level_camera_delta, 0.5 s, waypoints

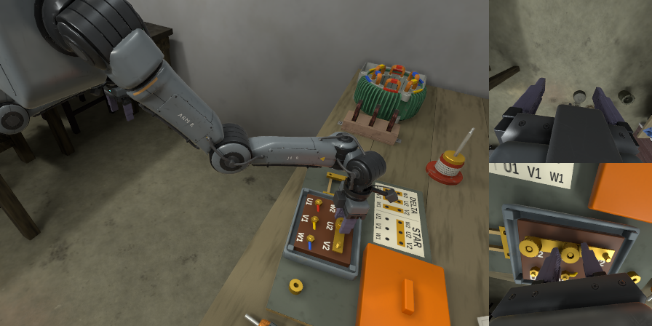R 309 666 514, 0 100 0, 1 0 -100, 41. L -467 652 1024, 0 100 0, 78 0 -62, 94. Base. Camera 1665, 3 66 75, 100 -4 0

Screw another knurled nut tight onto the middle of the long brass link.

R500500500500373500500 L500500500 B500500500
